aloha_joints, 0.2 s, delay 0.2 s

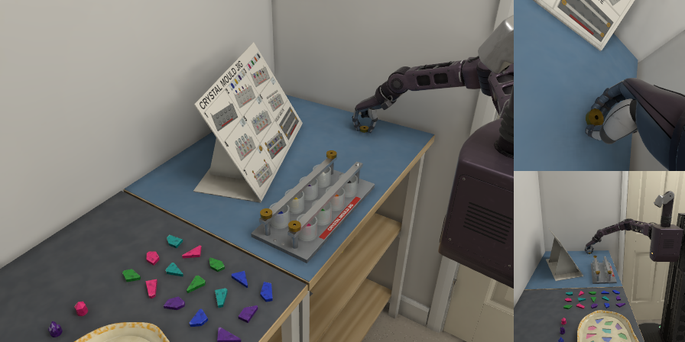R joints 94 66 -115 71 100 -34 -3, 567 -425 12, 0 0 -100, 100 9 0, 21, tips 13 22 104, 20 55 105, 5 55 105, -8 34 50, -18 34 45. Torso joints 614. Base. Camera -94 720 759, 58 -58 -57, -73 -68 -6
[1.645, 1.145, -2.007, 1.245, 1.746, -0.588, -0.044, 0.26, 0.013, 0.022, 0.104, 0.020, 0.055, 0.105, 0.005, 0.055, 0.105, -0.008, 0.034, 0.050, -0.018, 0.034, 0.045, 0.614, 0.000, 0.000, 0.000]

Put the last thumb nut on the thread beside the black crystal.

[1.779, 1.186, -1.962, 1.293, 1.859, -0.773, -0.267, 0.07, 0.014, 0.035, 0.101, 0.019, 0.050, 0.103, 0.005, 0.049, 0.103, -0.008, 0.035, 0.047, -0.018, 0.035, 0.043, 0.613, 0.000, 0.000, 0.000]
